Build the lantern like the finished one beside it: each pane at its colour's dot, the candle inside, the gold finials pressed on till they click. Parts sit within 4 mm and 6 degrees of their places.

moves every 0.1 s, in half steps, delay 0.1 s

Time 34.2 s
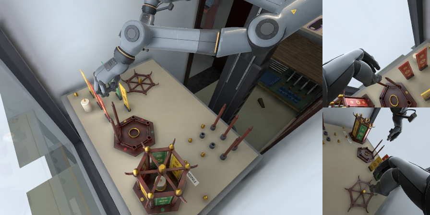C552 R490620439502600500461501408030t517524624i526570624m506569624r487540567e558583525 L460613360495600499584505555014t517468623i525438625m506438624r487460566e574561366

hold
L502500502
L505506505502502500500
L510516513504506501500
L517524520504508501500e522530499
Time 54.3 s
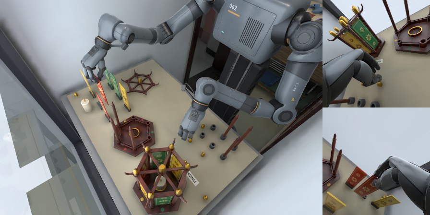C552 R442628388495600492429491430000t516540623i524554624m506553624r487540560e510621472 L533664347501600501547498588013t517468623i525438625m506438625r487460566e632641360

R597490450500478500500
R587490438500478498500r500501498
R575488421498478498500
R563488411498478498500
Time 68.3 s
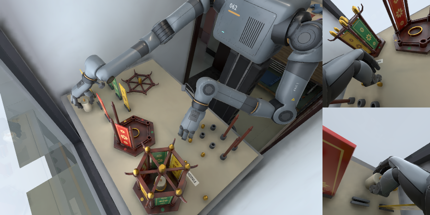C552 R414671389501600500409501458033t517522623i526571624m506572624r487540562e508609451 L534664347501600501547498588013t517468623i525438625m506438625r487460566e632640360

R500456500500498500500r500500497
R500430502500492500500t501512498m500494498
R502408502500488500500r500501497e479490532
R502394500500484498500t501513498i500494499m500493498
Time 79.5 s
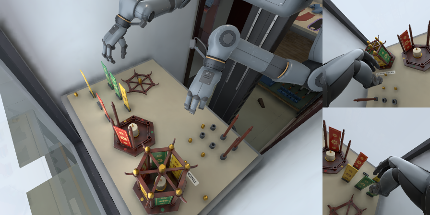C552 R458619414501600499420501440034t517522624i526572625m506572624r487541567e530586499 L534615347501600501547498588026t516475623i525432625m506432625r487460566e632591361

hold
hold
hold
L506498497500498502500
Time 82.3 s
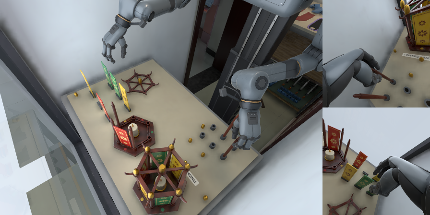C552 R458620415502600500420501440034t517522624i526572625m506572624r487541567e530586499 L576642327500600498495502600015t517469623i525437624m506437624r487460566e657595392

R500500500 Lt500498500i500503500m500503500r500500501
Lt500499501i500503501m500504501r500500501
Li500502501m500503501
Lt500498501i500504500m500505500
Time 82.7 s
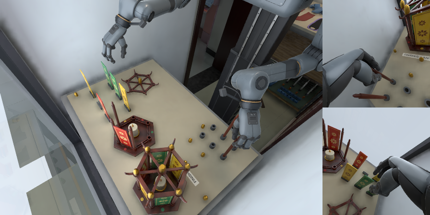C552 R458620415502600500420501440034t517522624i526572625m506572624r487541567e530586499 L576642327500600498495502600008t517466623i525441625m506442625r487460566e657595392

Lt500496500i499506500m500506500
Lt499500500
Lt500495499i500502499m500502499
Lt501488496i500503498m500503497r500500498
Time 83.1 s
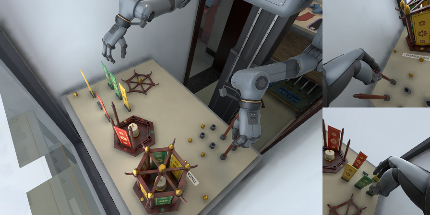C552 R458620415502600500420501440034t517522624i526572625m506572624r487541567e530586499 L576642327499600498495502600005t517466624i524444626m506446626r487460566e657595392

Lt502481493i500505497m500505496r500500497
Lt502484494i499507497m500506496r500500497
Lt502485495i499509497m500508496r500500497
L500498500r500500497
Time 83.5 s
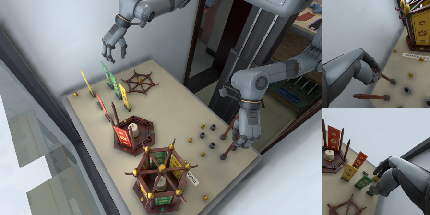C552 R458620414502600500420501440034t517522624i526572625m506572624r487541567e530586499 L576642327500600498495502600002t517462623i524443625m506445624r487460563e657595392

L500494500r500500497
L500478500
L500462500m500507497r500500497
L492454503500506500500
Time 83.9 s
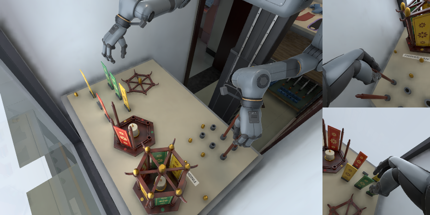C552 R458620414502600500420501440034t517522624i526572625m506572624r487541567e530586499 L576639327499600498495502600002t517463623i524444625m506446624r487460560e657595392

L481456509500514500500
L453464522500522500500r500499499e486504478
L426474532500528500500
L409484539500530500500
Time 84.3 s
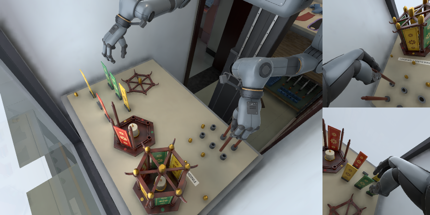C552 R458619415501600500420501440034t517522624i526572625m506572624r487541567e530586499 L569630330499600498508502600002t517463623i524444625m506446624r487459558e655595390

L399494542500530500500r500499499
L398496545500530500500
L400494544500530502500e444502464
L400494544500530502500e445496448
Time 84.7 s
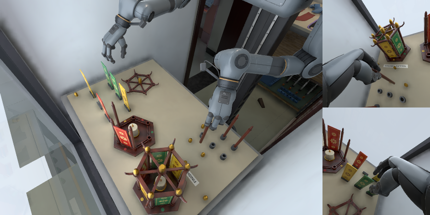C552 R458620415502600500420501440034t517522624i526572625m506572624r487541567e530586499 L547628339499600498530502595002t517463623i524444625m506446624r487458557e643597385

L401496542500530502500e438494455
L401496542500530502500e434494470
L400494544500530502500e431486460
L398494545500530502500e428480457
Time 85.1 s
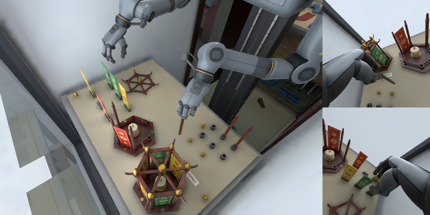C552 R458620414501600500420501440034t517522624i526572625m506572624r487541567e530586499 L525627349498600498551503586002t517463623i524444625m506446624r487458557e630596376

L400494544500528502500e426474455
L402494544500530502500e423470464
L401494542500530502500e421462464
L400492544500530502500e417454465
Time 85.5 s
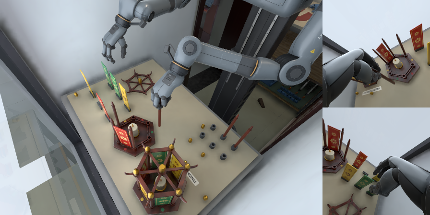C552 R458620415501600500420501440034t517522624i526572625m506572624r487541567e530586499 L503626358497600498569504572002t517463623i524444625m506446624r487458557e613591367

L402492544500530502500e415444465
L408500543502526502500e420446482
L419512539502518502500e431460509
L441520536503510504500e450476526
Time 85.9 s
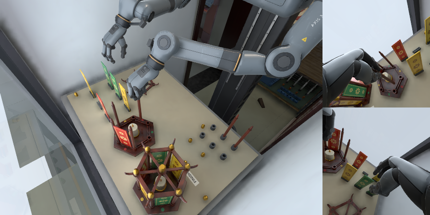C552 R458620414501600500420501440034t517522624i526572625m506572624r487541567e530586499 L482626367497600498582504557002t517463623i524444625m506446624r487458557e594579361

L464524528500506502500
L484516515500502502500
L497508505
L500504500
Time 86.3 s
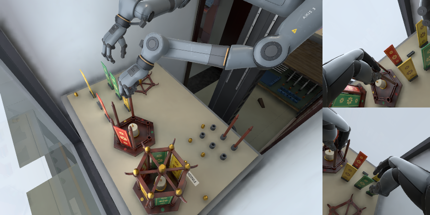C552 R457620415502600500420501440034t517522624i526572625m506572624r487541567e530586499 L475630372496600498584504554002t517463623i524444625m506446624r487458557e586575366

L502504500
hold
hold
hold
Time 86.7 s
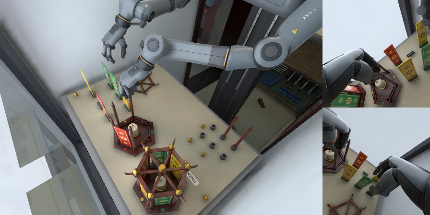C552 R458620414502600500420501440034t517522624i526572625m506572624r487541567e530586499 L475630372495600498584505554002t517463623i524444625m506446624r487458557e586576366

L502502498
L501506496502500500500
L501508496
L502510498
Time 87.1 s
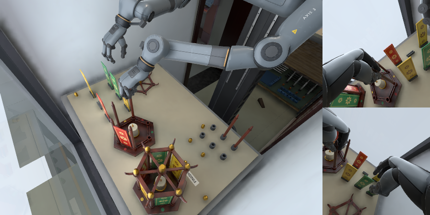C552 R458620415502600500420501440034t517522624i526572625m506572624r487541567e530586499 L475631372496600499584504554002t517463623i524444625m506446624r487458557e586576366

L500510502
L500510502
L500510500
L502510500
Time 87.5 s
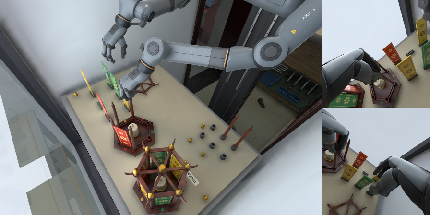C552 R458620415502600500420501440034t517522624i526572625m506572624r487541567e530586499 L475634372496600499584504554002t517463623i524444625m506446624r487458557e586576366

L502510500
L500510500
L500510500t501486495i499510496r500499500
L500508500
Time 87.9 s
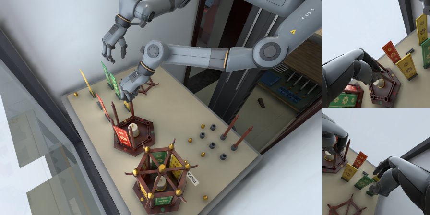C552 R458620414502600500420501440034t517522624i526572625m506572624r487541567e530586499 L475636372496600499584504554002t517463623i524444625m506446624r487458557e586576367

L500510500
L500510500
L500506500
hold
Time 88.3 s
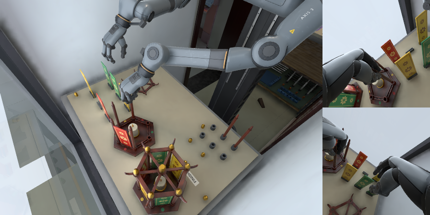C552 R458620415502600500420501440034t517522624i526572625m506572624r487541567e530586499 L475638372496600499584504554002t517463623i524444625m506446624r486457557e586577368

L500502500
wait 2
Lt501493498i500505499m500503499
Lt500500501i500501500m500501500
Lt500501500i500499500m500499500
Lt500501500i500498500m500498500
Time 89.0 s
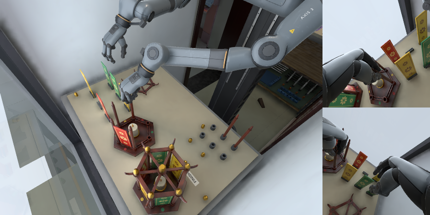C552 R458620415502600500420501440034t517522624i526572625m506572624r487541567e530586499 L475638372495600499584504554003t517464623i524444625m506445625r486457557e586577368

Lt500501499i500498500m500497500
Lt500502500i500497500m500497500
Lt500504499i500496499m500496499
Lt500503500m500496500r500500501
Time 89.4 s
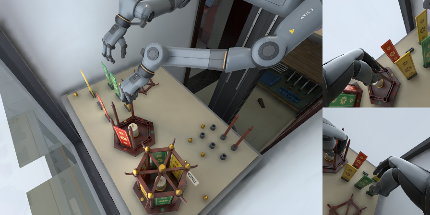C552 R458620415502600500420501440034t517522624i526572625m506572624r487541567e530586499 L475638372496600499584504554008t517466624i525441625m506442625r486457557e586577368

Lt500501500i500498500r500501505
Lr500501505
L500488500m500499500r500501505
L500470500r500501505
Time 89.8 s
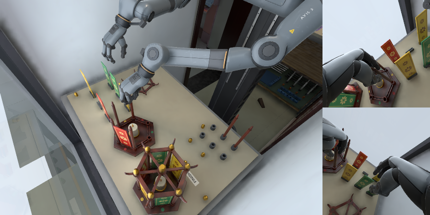C552 R458620415502600500420501440034t517522624i526572625m506572624r487541567e530586499 L475638372496600499584504554014t517469623i525438625m506439625r487458561e586577368

L502448500r500501504
L502428500r500501503
L500418500e498488476
L500416500e492484477
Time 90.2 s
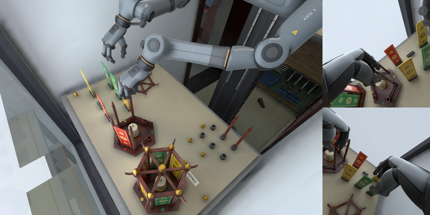C552 R458620415502600500420501440034t517522624i526572625m506572624r487541567e530586499 L475628372495600499584504554014t517468623i525438625m506438624r487459566e587576365

L500426500t500506500i501495500m500494500e493480479
L498440500i501494500e490476475
L500464500e490478477
L500484500
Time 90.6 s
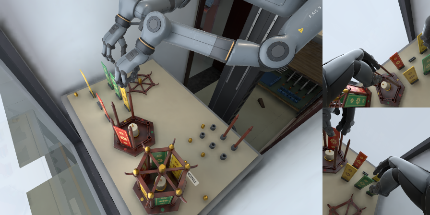C552 R458620415502600500420501440034t517522624i526572625m506572624r487541567e530586499 L475612372495600499584504554022t517472624i525434625m506434624r487460566e585572360

hold
hold
hold
hold
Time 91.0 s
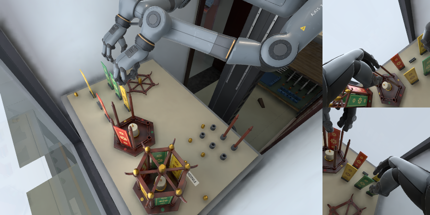C552 R458620414502600500420501440034t517522624i526572625m506572624r487541567e530586499 L475610372496600499584504554026t516474623i525432625m506432625r487460566e585570359

hold
L504504499
L511508502502500500500
L519514505504500499500e519520503
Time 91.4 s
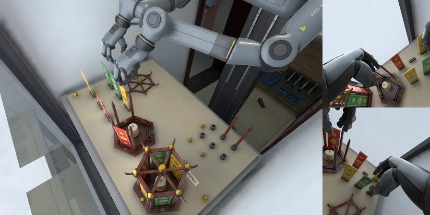C552 R458620415502600500420501440034t517522624i526572625m506572624r487541567e530586499 L476610372496600499584504554026t516474623i525432625m506432625r487460566e585571358

L528520508506500501500e528530508
L536526508508500501500e538536508
L544530507508498501500e546540511
L554532506509498503500e557546515
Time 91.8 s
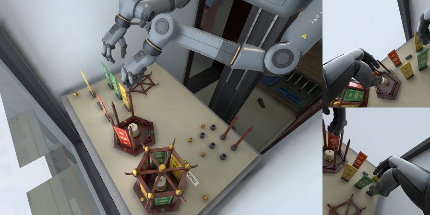C552 R458620415502600500420501440034t517522624i526572625m506572624r487541567e530586499 L482615374495600505584501554026t516474623i525432625m506432625r487460566e591576360

L561530504511496502500e568548520
L571530501511494502500e575548525
L578528494511492502500e582546530
L585526486509488503500e589544535
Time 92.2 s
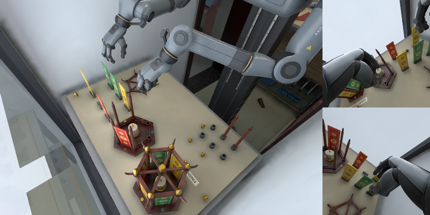C552 R458620415502600500420501440034t517522624i526572625m506572624r487541567e530586499 L496622375493599512582499557026t516474623i525432625m506432625r487460566e606587364

L592522481506486501500e594538542
L599518476504484501500e599530547
L605514471502482500500e601522551
L612510466500480498500e602514555
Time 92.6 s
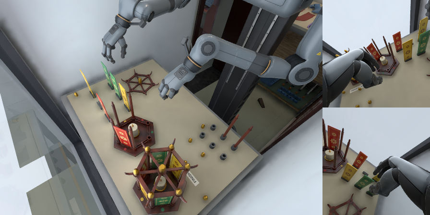C552 R458620414502600500420501440034t517522624i526572625m506572624r487541567e530586499 L517626370489598516575498566026t517474623i525432625m506432625r487460566e627595373

L616504463498480498500e600504557
L617500461497480496500e596494558
L617496461495480493500e590486559
L616490463493480493500e584480556
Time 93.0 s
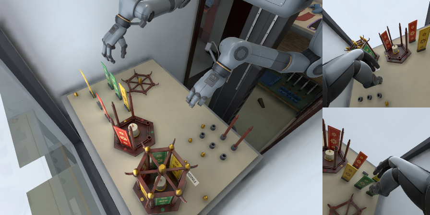C552 R458619415502600500420501440034t517522624i526572625m506572624r487541567e530586499 L542626362488598513564498577026t517474623i525432625m506432625r487460566e649596385

L610486466491482491500e575476553
L603484471491484491500e566472548
L591482475491484491500e556470544
L580480479493486491500e546472537
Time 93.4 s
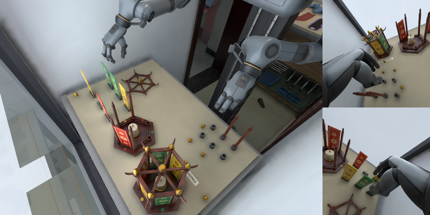C552 R458620415502600500420501440034t517522624i526572625m506572624r487541567e530586499 L566623355492600505553500585026t516474623i525432625m506432625r487460566e666591397

L566482483493490491500e537474529
L552486486493492493500e528480524
L537488490495494495500e519484517
L521492495e509492509
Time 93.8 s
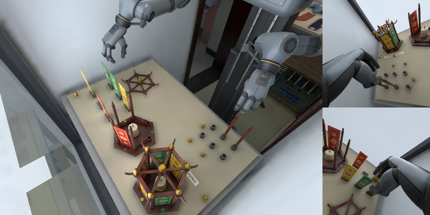C552 R458620415502600500420501440034t517522624i526572625m506572624r487541567e530586499 L580619351497600500546502589026t517474623i525432625m506432625r487460566e675585405

L510496498e503496504
L502500500500500498500
hold
hold
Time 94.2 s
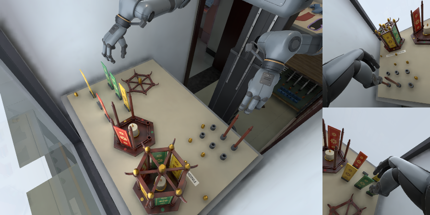C552 R458620415502600500420501440034t517522624i526572625m506572624r487541567e530586499 L582619351499600499546502589026t517474623i525432625m506432625r487460566e677584406

L500520502
L500538502
L500552502
L502560500t500497500i500503500m500503500
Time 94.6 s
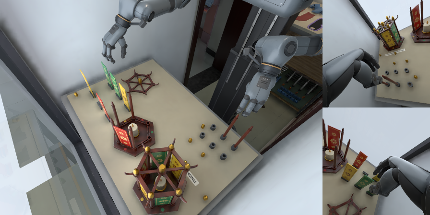C552 R458620415502600500420501440034t517522624i526572625m506572624r487541567e530586499 L582624351499600499546501589026t517474623i525432625m506432625r487460566e677583407

L502564500t500495500i499505500m500505500
L500562500t500498500i500503500m500502500
L500554500t501495499i500502499m500502499e499500496
L500540500t500499500i500502500m500502500
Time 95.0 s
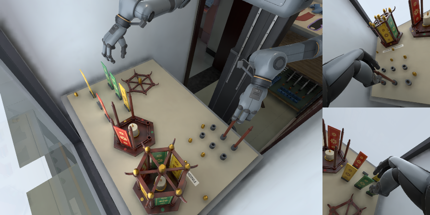C552 R458620415502600500420501440034t517522624i526572625m506572624r487541567e530586499 L582638351499600499546501589019t517471623i525436625m506436624r487460566e677583408

L500522500t500497499i500502499
Lt501492498i500505499m500504499r500500498
Lt500500501i500500501m500501500r500500501
Lt500500501i500500501m500501499r500500501
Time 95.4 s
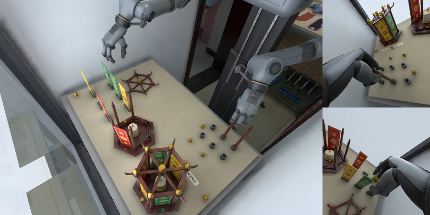C552 R458620415502600500420501440034t517522624i526572625m506572624r487541567e530586499 L582642351499600499546502589009t517465622i525439624m506439624r487460565e677583407

Lt499503502m500501501
Lt500496501i499506500m500504501
Lt500495500
Lt500493500i499506500m500505500
